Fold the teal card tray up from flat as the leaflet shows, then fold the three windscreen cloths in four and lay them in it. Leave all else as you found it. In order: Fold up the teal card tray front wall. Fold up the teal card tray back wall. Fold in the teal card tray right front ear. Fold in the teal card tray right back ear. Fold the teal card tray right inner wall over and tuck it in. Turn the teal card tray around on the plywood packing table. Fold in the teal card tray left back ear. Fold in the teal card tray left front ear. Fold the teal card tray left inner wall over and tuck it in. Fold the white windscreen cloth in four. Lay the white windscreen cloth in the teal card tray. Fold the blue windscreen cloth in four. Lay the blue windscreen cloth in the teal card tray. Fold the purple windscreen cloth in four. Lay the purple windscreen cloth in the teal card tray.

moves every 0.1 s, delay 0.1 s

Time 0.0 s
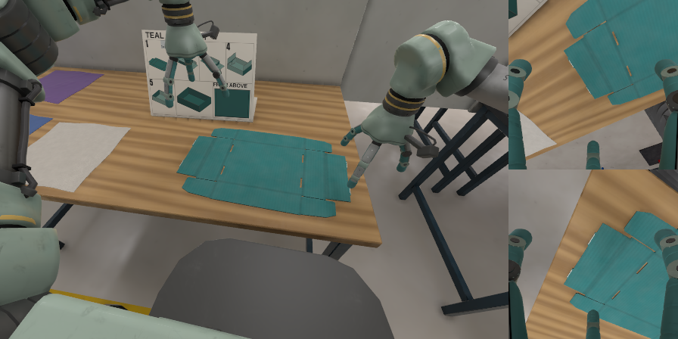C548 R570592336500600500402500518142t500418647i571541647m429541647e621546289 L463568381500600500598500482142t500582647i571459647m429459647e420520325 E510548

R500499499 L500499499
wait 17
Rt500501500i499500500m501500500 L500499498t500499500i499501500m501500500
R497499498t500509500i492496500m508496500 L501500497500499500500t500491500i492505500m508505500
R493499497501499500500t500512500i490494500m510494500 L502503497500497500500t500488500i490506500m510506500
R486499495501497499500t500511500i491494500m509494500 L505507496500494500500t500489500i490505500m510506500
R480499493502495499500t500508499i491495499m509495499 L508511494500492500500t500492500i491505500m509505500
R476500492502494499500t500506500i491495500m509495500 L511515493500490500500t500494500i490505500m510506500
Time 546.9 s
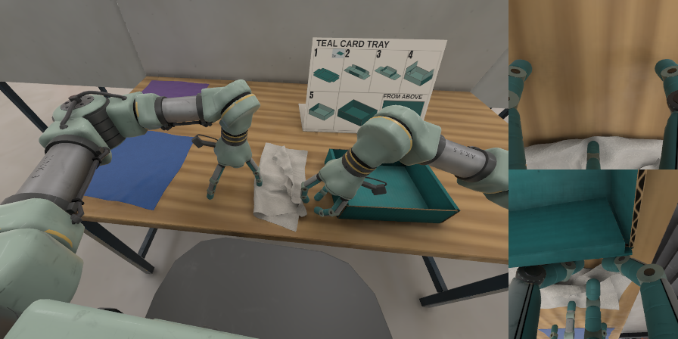C549 R538607319469595504438483424025t500479646i518510647m482510647e619564289 L482610341487599502462493592142t500582646i571459647m429459646e421556329 E509549

R501484499
R500487499
R500492499 Lm503501501
hold
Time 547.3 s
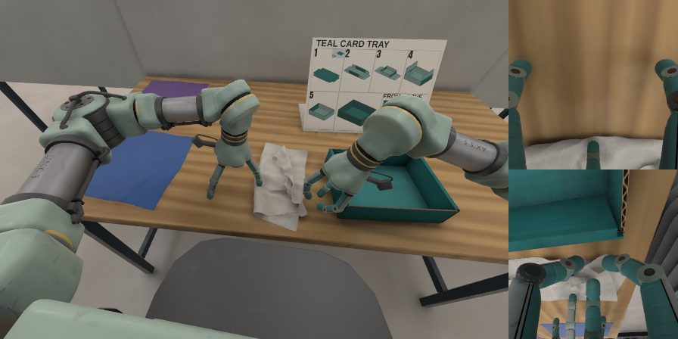C549 R539602319469595504438483424025t500479646i518510647m482510647e619561289 L482610341487599502462493592142t500582646i571459647m429459646e421556329 E509549

hold
hold
hold
R498496500501498499500
R497493501501495498500 L498501499m503501502
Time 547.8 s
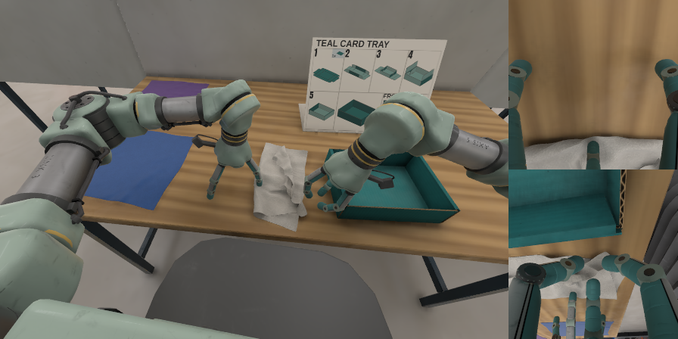C549 R539602319469595504438483424025t500479646i518510647m482510647e619561289 L482610341487599502462493592142t500582646i571459647m429459646e421556329 E509549

R495488502502490496500 L496501500
R493483503503485495500 L494501501
R492481504504482493500 L493501502
R491481505505480493500 L492501502
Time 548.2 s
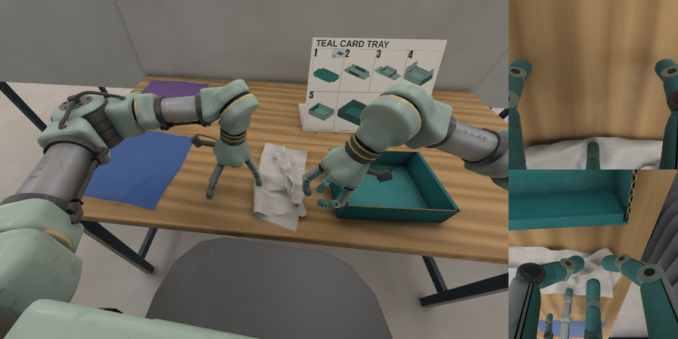C549 R537598320473596503447488416025t500479646i518510647m482510647e616556293 L481610341487599502462493592142t500582646i571459647m428458646e420556329 E509549

R490485506505479493500 L492500502
R490489505504478494500 L491500502m505503502
R490493505504477495500 L492500502
R491496505503477496500 L492501502m505504502
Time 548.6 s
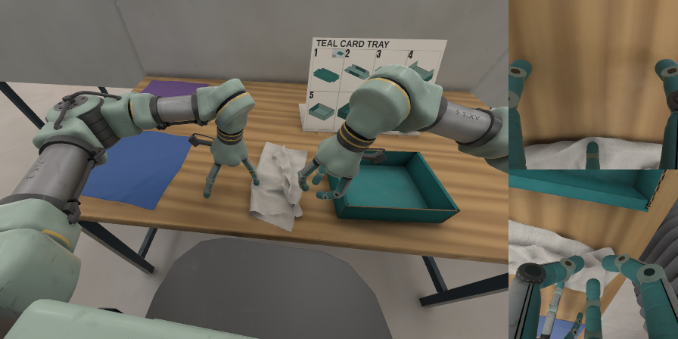C549 R535594322479598502466495406025t500479646i518510647m482510647e611550297 L479610342487599502462493592142t500582646i571459647m428458646e418555328 E509549

R490497505504477498500 L493501502
R490498505503477498500 L493501502
R490498505503477498500 L493500502
R490498505503477498500 L492500502m505504502
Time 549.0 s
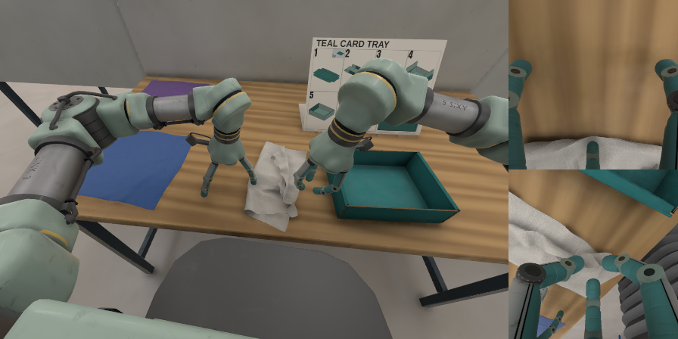C549 R532594324481598501490499401025t500479646i518510647m482510647e608547300 L478610343487599502462493592142t500582646i571459647m429458646e417555328 E509549

R490499505503477498500 L492500502
R490498505503477498500 L493500502
R490498505503477498500 L493501502m504503502
R490498504503476498500 L493501502m503503502
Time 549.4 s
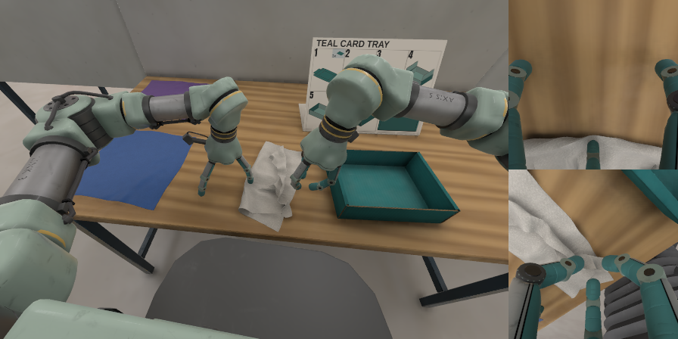C549 R529594325483599499514501401025t500479646i518510647m482510647e604544303 L476610343487599502462493592142t500582646i571459647m430459647e415555327 E509549

R490498504504476498500 L493501502
R490499504504477498500 L493500502
R490499504503477498500 L493500502
R490499504503477498500 L493500502
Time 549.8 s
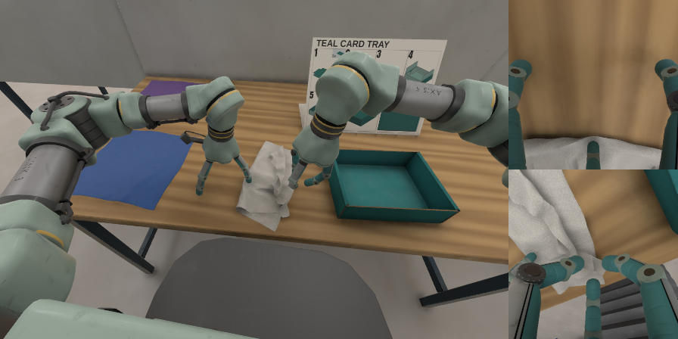C549 R526594327486599499538504407025t500479646i518510647m482510647e600541305 L474610344487599502462494592142t500582646i571459647m429459647e414555327 E509549

R490498505503477498500 L494501502
R489498505503477498500 L494501501
R489498504503477498500 L494501501
R489499504503477498500 L494500501
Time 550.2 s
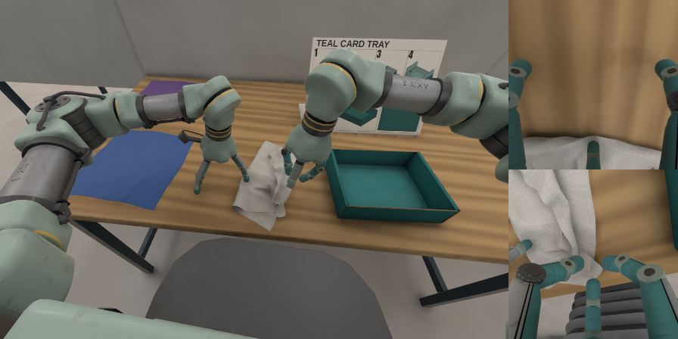C549 R523594329488599499559506419025t500479646i518510647m482510647e596539307 L473610345487599502462493592142t500582646i571459647m429459647e412555326 E509549

R490499504503477498500 L494500502
R490499504503477498500 L494500502
R490499504503477498500 L494501502
R489498503504476498500 L494501502
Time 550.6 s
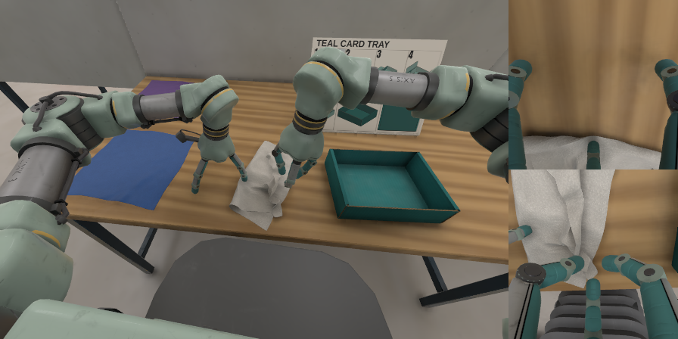C549 R520594330491600499576507436025t500479646i518510647m482510647e592536308 L471610345487599502462494592142t500582646i571459647m429459647e411554326 E509549

R489498503504477498500 L495500501
R490499503503478498500 L495500501m505502502
R492499503502482499500 L496500501
R494499502502487499500
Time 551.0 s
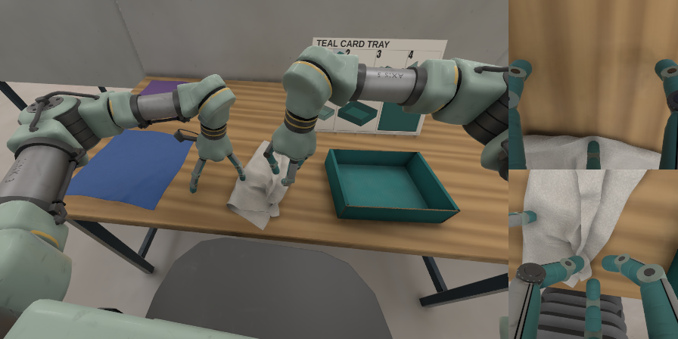C549 R517594331493600500589507455025t500479646i518510647m482510647e588534310 L470610346487599502462494592142t500582646i571459647m429459647e410554325 E509549

R497499501501492500500
R498499499
Lm505503502
hold
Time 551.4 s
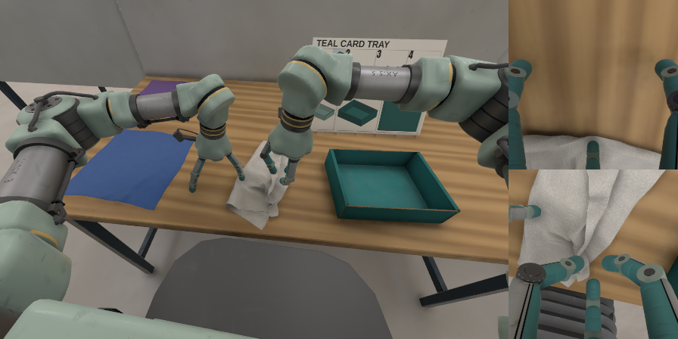C549 R516594332493600501592507462025t500479646i518510647m482510647e587533310 L470610346487599502462494592142t500582646i571459647m429459647e410554325 E509549

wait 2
Rt500503502i499500502m501499502 Lm504503502
Rt500526499i496500503m502498505
Rt500545489i496501507m498501508
Rt500547482i500504507m502499507
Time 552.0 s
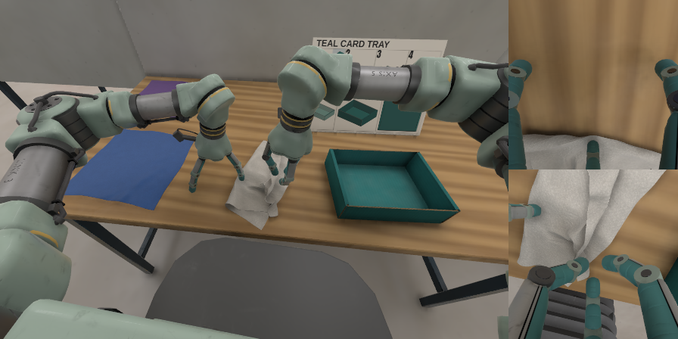C549 R516594331493600501592507462012t500502646i516511651m481510652e587533310 L469610346487599502462494592142t500582646i571459647m430459647e410554325 E509549

Rt500528486i496501503m503498503
Rt500512493i495499500
Rt500505497i497499500 Lm503503502
Rt500499501i498498498m504498497
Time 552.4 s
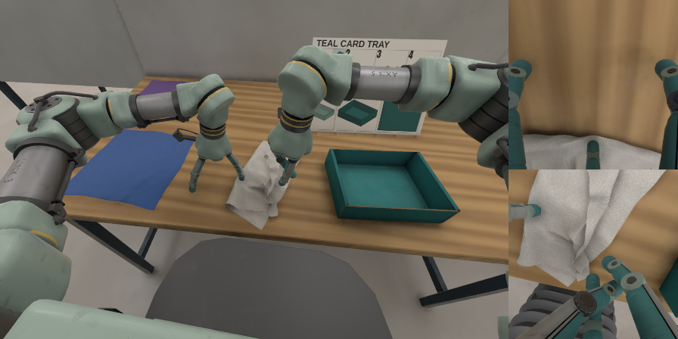C549 R516594332493600501592507462028t500531633i513512655m484509655e587533310 L469610346487599502462494592142t500582646i571459647m429459647e410554325 E509549

Rt500488508i497496487m505497486
Rt500476514i497494467m503499468 Lm503503501
Rt500472514i505499458m496503459
Rt500482507i507502469m492505468
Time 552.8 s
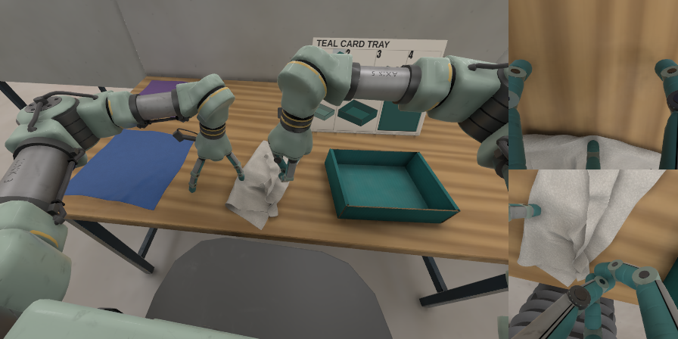C549 R516594332493600501592507462014t500519639i512504630m488504629e587533310 L469610346487599502462494592142t500582646i571459647m429459647e410554325 E509549

Rt500485506i503504479m496505480
Rt500492503i503503493m497503496
Rt500496501i503502497m498501498
hold
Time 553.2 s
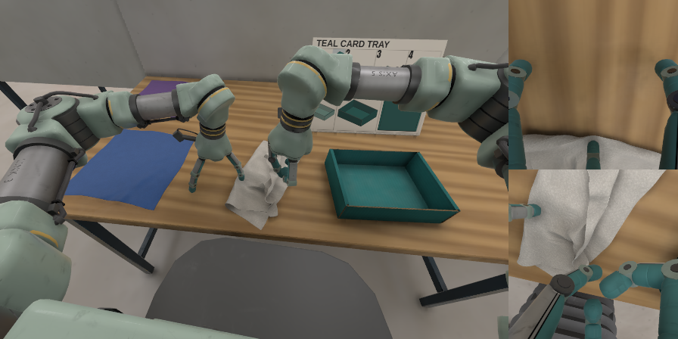C549 R516594332493600501592507462010t500502647i516509609m484509611e587533310 L469610346487599502462494592142t500582646i571459647m429459647e410554325 E509549

R496500499500501499500
R490502499500503499500
R480505499500506498500
R471509499500508498500
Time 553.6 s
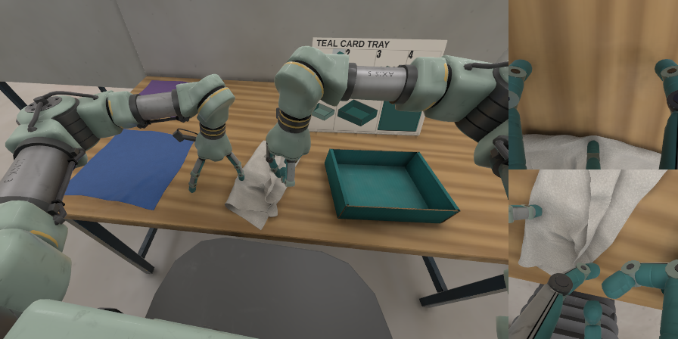C549 R514594331494600501591506460010t500500647i517509608m483509609e585533311 L469610346487599502462493592142t500582646i571459647m429459647e410554325 E509549

R466512499500510497500
R464514498499511497500 Lm502502502
R468515497499512497500
R472515497499512497500
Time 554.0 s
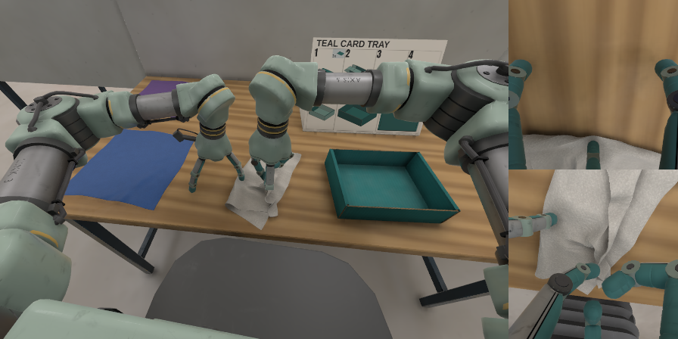C549 R504598331497600500587503450010t500500647i517509608m483509609e574536315 L469610346487599502462494592142t500582646i571459647m429459647e410554325 E509549

R479515496500512497500
R486516496500511498500 Lm503502501
R492518495500508499500
R497520495
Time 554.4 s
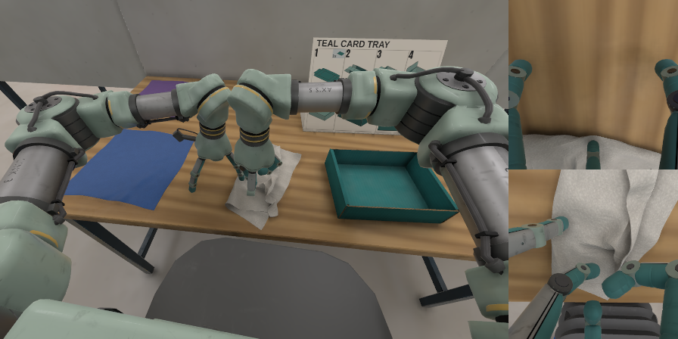C549 R498603330500600500580500440010t500500647i517509608m483509609e567539316 L470610346487599502462494592142t500582646i571459647m429459647e410554325 E509549

R500521495
R502521495
R503518495500500500500 Lm502502501
R505514495
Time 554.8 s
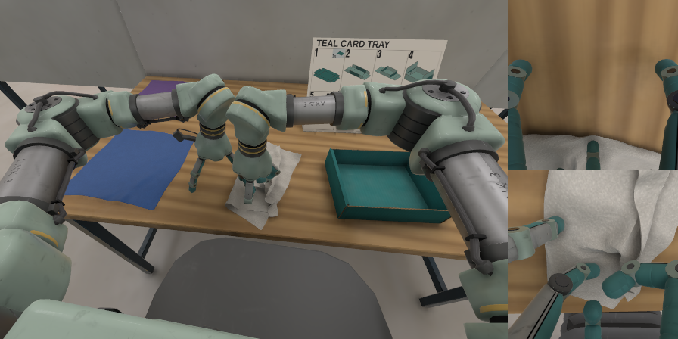C549 R498610329500600500579500439010t500500647i517509608m483509609e567543317 L469610346487599502462494592142t500582646i571459647m429459647e410554325 E509549

R506509493
R508504492
R509501490
R512500489
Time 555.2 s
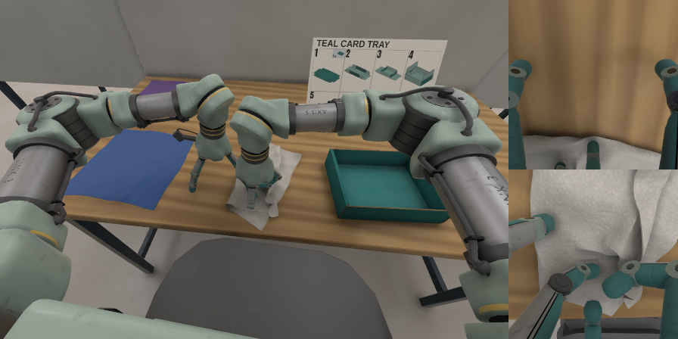C549 R500612327500600500579500439010t500500647i517509608m483509609e569545316 L469610346487599502462494592142t500582646i571459647m429459647e410554325 E509549

R514501488
R516501487 Lm503503501
R517501486
R518502485
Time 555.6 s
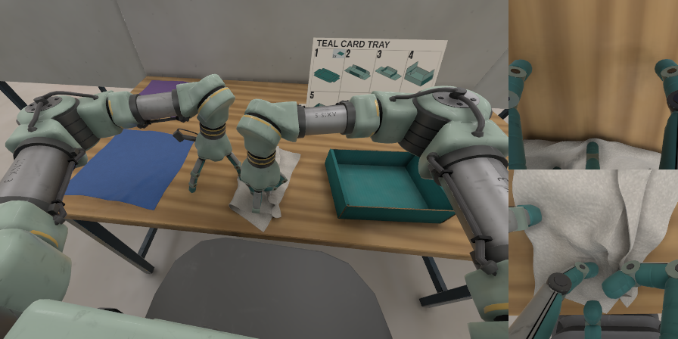C549 R504612325499600501579501439011t500498648i517509608m483509609e573545316 L470610346487599502463494592142t500582646i571459647m428457646e410554325 E509549

R518502485 Lm504505502
R517502485t500503498
R517502486 Lm504506502
R516502486t500503498 Lm504506502
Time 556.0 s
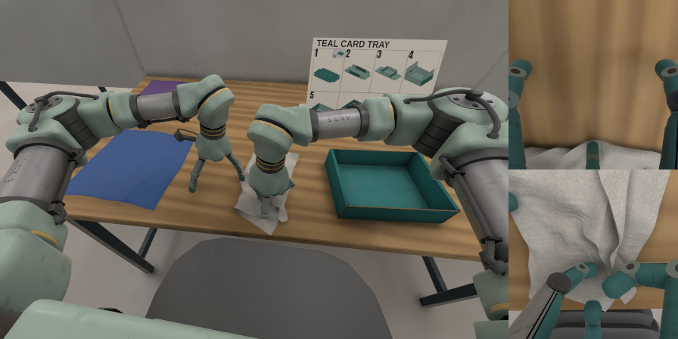C549 R508612321499600501579501439011t500499647i517509608m483509609e578545315 L470610346487599501463494593142t500582646i571459647m429458646e410554325 E509549

R516501486t500503499
R516501486 Lm502502502
R515500487e513506496
R515500487 Lm501501501e503502501
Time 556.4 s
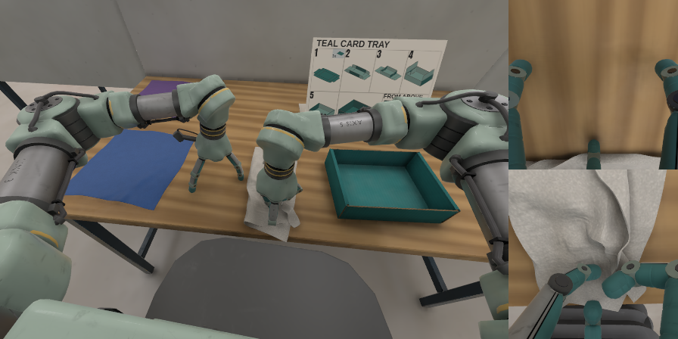C549 R513612317500600500579500439011t500502645i517509608m483509609e582545313 L469610346487599502462493592142t500582646i571459647m431461647e410554325 E509549

R514500488t500499501 Lm500500501
R514501488t500499501
R513499490t500498501 Lm499499500
R512497491500499500500 Lm499499499
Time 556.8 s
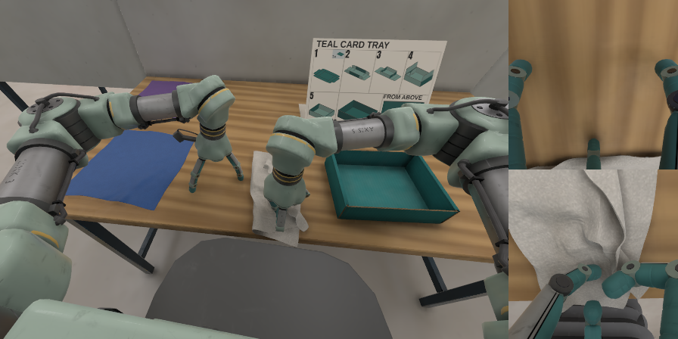C549 R516613314500600500579500439011t500502646i517509608m483509609e586547312 L469610346487599502462493592142t500582646i571459647m431461648e410555325 E509549

R512492492500498500500t500497502 Lm498499499
R511486493500497500500 Lm498499498
R508481495500496500500t500498501 Lm498498498
R504477498500495500500t500500499 Lm498498498
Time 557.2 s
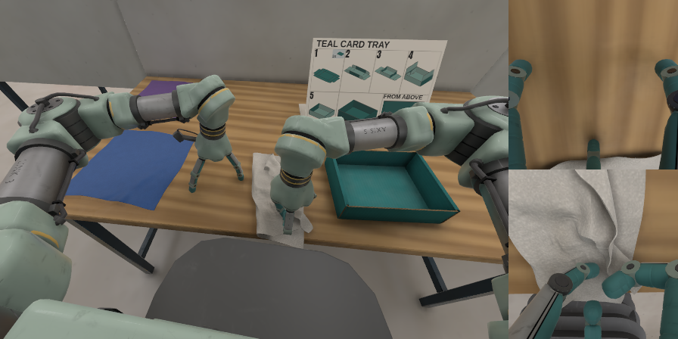C549 R520610312500600500581500441010t500499647i517509608m483509609e589545311 L469610346487599502462493592142t500582646i571459647m430460647e410555325 E509549

R499476502500493500500 Lm498498499
R494474507500492500500
R489473511500491500500 Lm499499500
R487473515500491500500 L500499499
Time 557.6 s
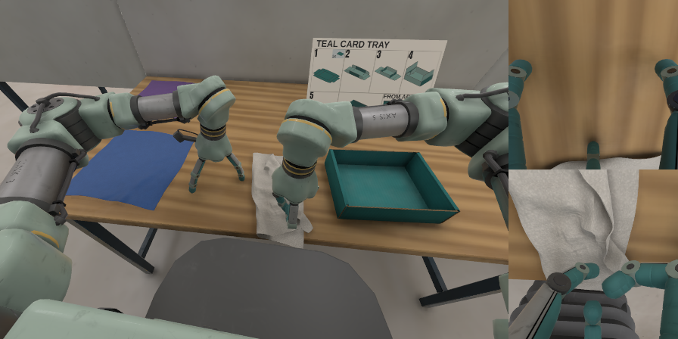C549 R519603314500600500585500447010t500500646i517509608m483509609e588539310 L469610346486599502462493592142t500582646i571459647m428459646e410555325 E509549

R487477514500492500500
R489482511
R493489507500497500500
hold
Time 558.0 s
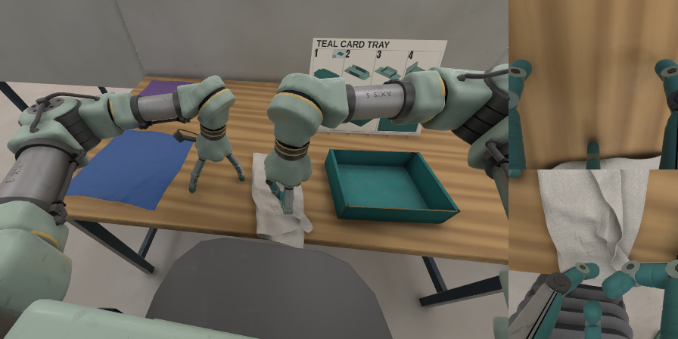C549 R515597318500600500588500453010t500500646i517509608m483509609e585534311 L469610346486599502462493592142t500582646i571459647m428458646e410555325 E509549

Lm501500501
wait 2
R501500498 L501497498m502501500
R501501497500502500500 L502493498
R501504494500504500500 L505487497
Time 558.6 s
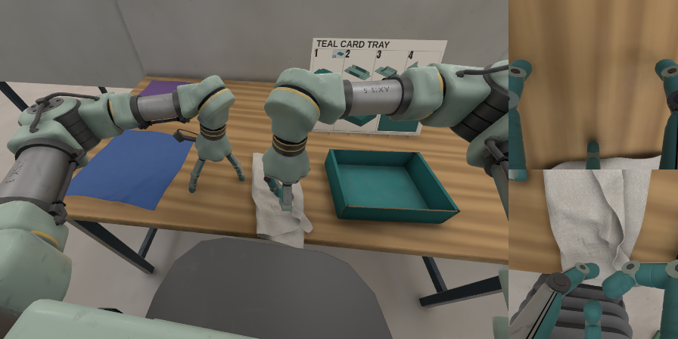C549 R515597318500600500589500454010t500500646i517509608m483509609e584534311 L469610346486599502462493592142t500582646i571459647m429459647e410555325 E509549

R501507492500506500500 L507483496
R502509490500507500500 L510483495m499500500
R502510490500507500500 L513486493
R502509489 L516491491
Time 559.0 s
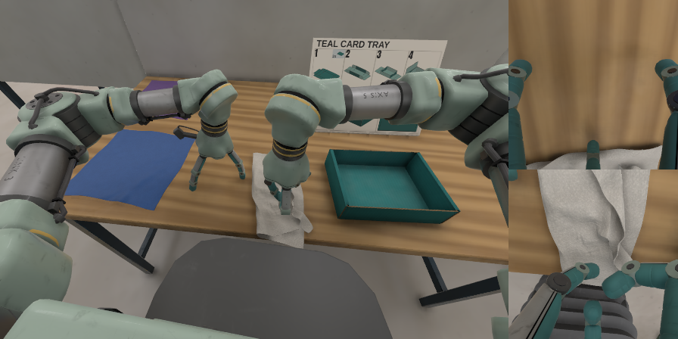C549 R515599316500600500586500449010t500500646i517509608m483509609e585536311 L471606345486599502462493592142t500582646i571459647m429459646e412552326 E509549

R501509490500504500500 L519494489
R501509489500503500500 L522497488
R501509489500503500500 L524498487
R501510490500503500500 L524499487
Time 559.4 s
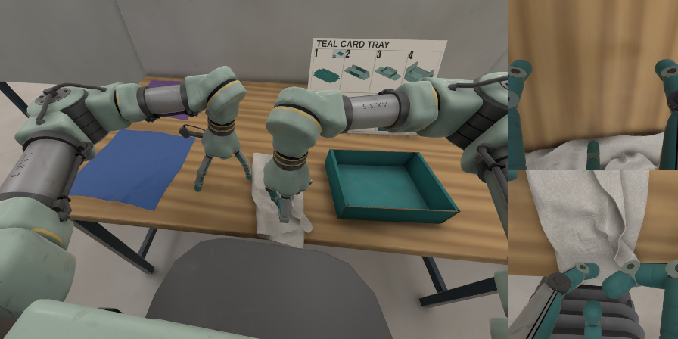C549 R515602313500600500583500445010t500500646i517509608m483509609e585539312 L477605342486599502462493592142t500582646i571459647m429459647e417551328 E509549

R501510492500503500500 L522499487
R501512494500503500500 L518500489
R501514496500503500500 L513503492
R501517497500503500500 L508509494
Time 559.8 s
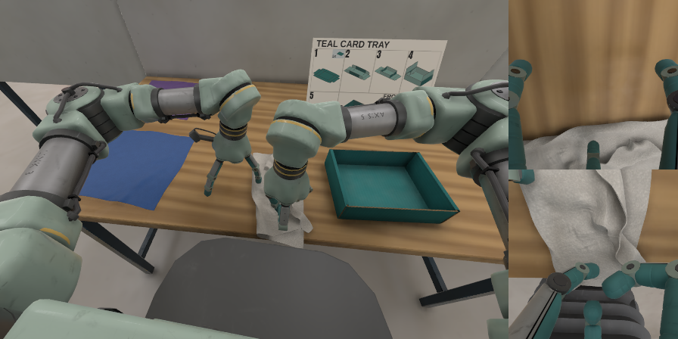C549 R515605311500600500582500442010t500500646i517509608m483509609e585542312 L483605339486599502462493592142t500582646i571459647m429459647e423552330 E509549

R500518498501503500500 L505515496
R500517499 L503516497
R500513499500502500500 L502513498
R500508499 L501508498
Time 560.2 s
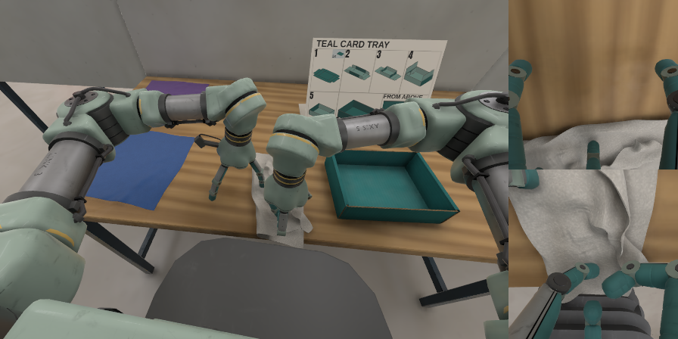C549 R515611311500600500580500440010t500500646i517509608m483509609e585546312 L485609338486599502462493592142t500582646i571459647m429459647e424555330 E509549

R500503499500501500500
hold
Lm500499500
Rt500500501
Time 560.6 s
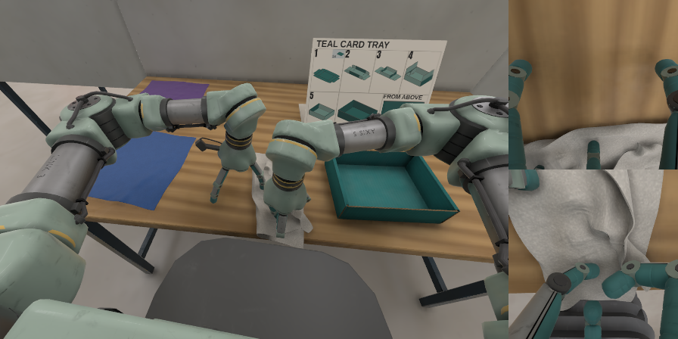C549 R515612311500600500579500439010t500500646i517509608m483509609e585546312 L485610338487599502462493592142t500582646i571459647m429460647e423556330 E509549

hold
L500501499
R499500501 L498501501
R497500503 L497501503
R493500507500501500500 L494501508m499498500
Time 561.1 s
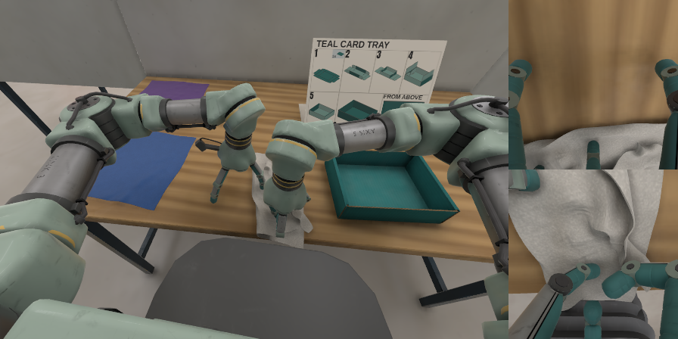C549 R515612312500600500579500439010t500501646i517509608m483509609e585546313 L485610338487599502462493592142t500582646i571459647m429459646e423556329 E509549

R490500511500502500500 L492501512
R487499515t500498501 L489500516m500501500
R485499517500503500500t500497501 L488500518m501504501
R484499518 L487500519m503505502
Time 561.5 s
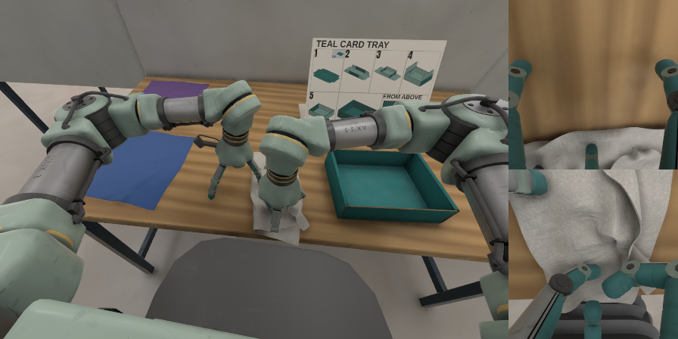C549 R512612316500600500578500438011t500501646i517509608m483509609e581546314 L482610343487599502462494592142t500582646i571459647m427455645e421556329 E509549

R484499518500503500500t500497502 L487500520m503505502
R485499518 L486500520m504505502
R485500517501503500500t500497502 L486500520m504506503
R485500518 L486500520m504505503
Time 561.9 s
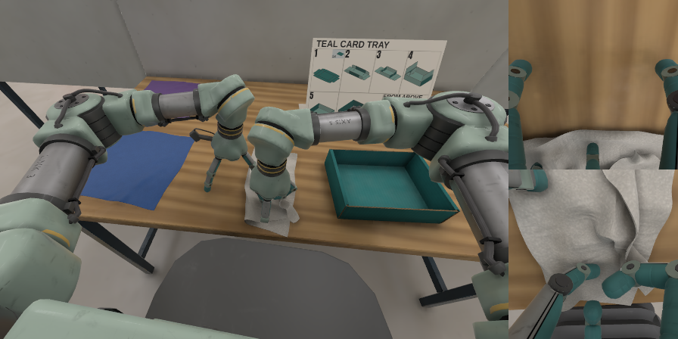C549 R507612321500600499577499436010t500501647i517509608m483509609e576546315 L478610348487599502462494592142t500582646i571459647m427457645e419555328 E509549

R484500518501503500500 L487500519m505505503
R485500518 L487500519
R485500517500503500500 L488500518m505505502
R488500513 L489500515m505505502
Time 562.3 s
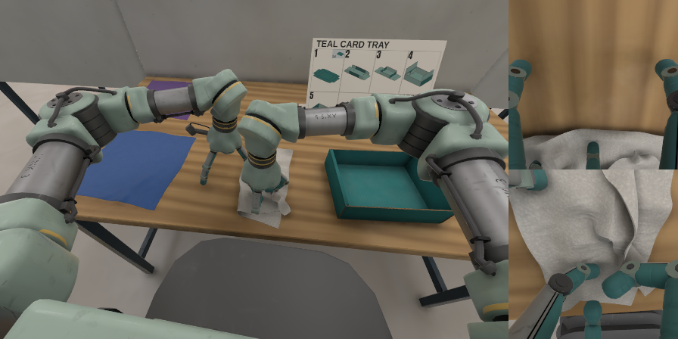C549 R502612327500600500575500434010t500501647i517509608m483509609e571546316 L475610354487599502462494592142t500582646i571459647m428459646e417554328 E509549

R491500510 L492500511m505505502
Rt500496501
L497500503m503504502
hold
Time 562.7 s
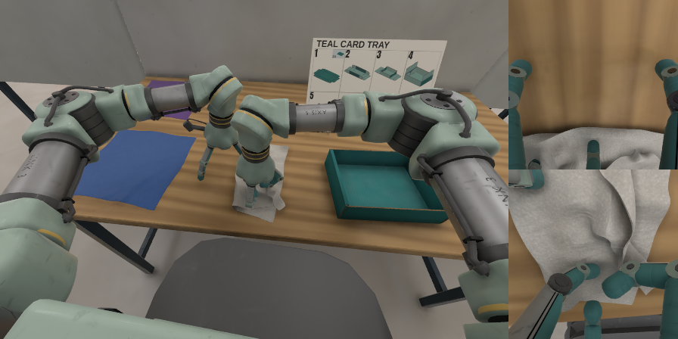C549 R500612329501600500574499432010t500500646i517509608m483509609e568546317 L473610357487599502462494592142t500582646i571459647m430460647e416553328 E509549

Lm502503502
hold
Rt500498502
R500500499500500501500 Lm502503501
R501500499501500503500 L500500499500499501500m502502501
R501500499502499505500 L499498499500498501500
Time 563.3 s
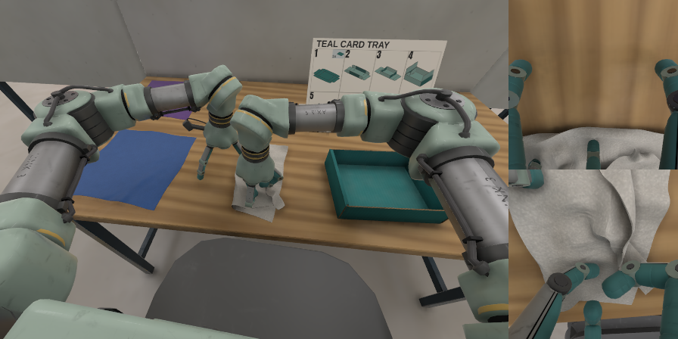C549 R500612329500600500574500432010t500500647i517509608m483509609e569546317 L473610357487599502462493592142t500582646i571459647m430460647e416553328 E509549

R502500498503498509500 L499495498501496500500m501502501
R503500498505497513500 L499492497501494500500m501502500
R503500498506496517500 L499491496501493500500
R504500498507496518500 L500491494501491499500m499499499
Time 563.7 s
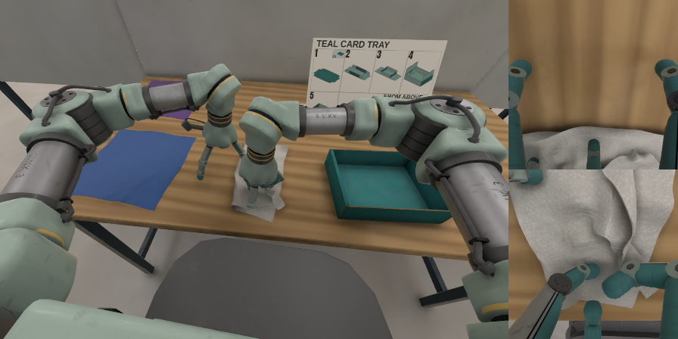C549 R500612329489599504575511435010t500500646i517509608m483509609e575549315 L472609357487599502458493590142t500582646i571459647m431462648e416552327 E509549

R503500498506496516500 L500494493501488499500m498498499
R503500498505497512500 L500496491502483498500m498498499
R502500499503497508500 L501498490502480498500
R501500499503497506500 L501499488502479498500m499499500
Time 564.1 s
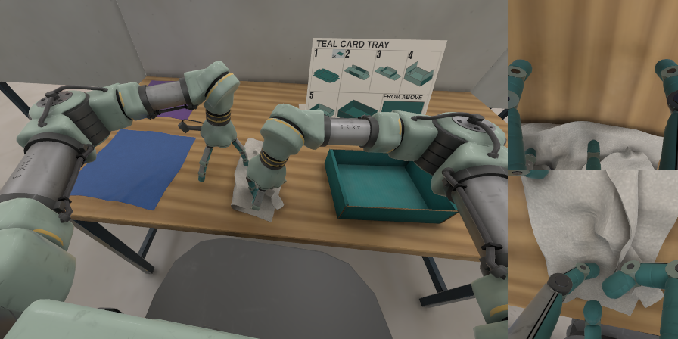C549 R500612329475596508575525438010t500500647i517509608m483509609e584555312 L472607355489599501445492583142t500582646i571459647m429460647e414553327 E509549

R501500499503497506500 L502499487502478498500
R501500499503497506500 L503500486502478499500
R501500498503497506500 L504500485502478499500
R501500499502497506500 L505500486502478499500
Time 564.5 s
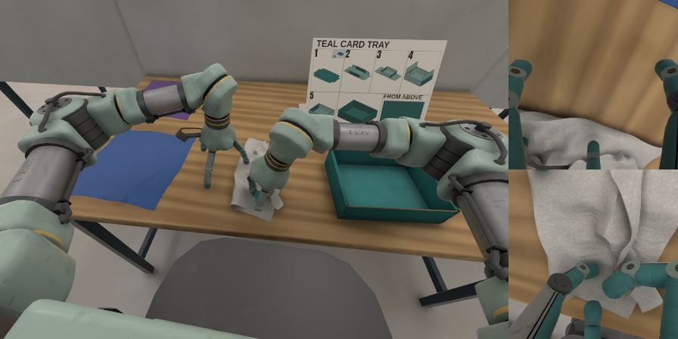C549 R500612329469595510575531441010t500499647i517509608m483509609e588557311 L473608351490599501427492568142t500582646i571459647m429459647e413556326 E509549

R501500498502497505500 L506500487502478498500e502506500
R501500499502498504500 L507500488501478498500e502507500
R501500499502498502500 L508500488501479498500
R500500499502498501500t500499500 L510500489501479498500
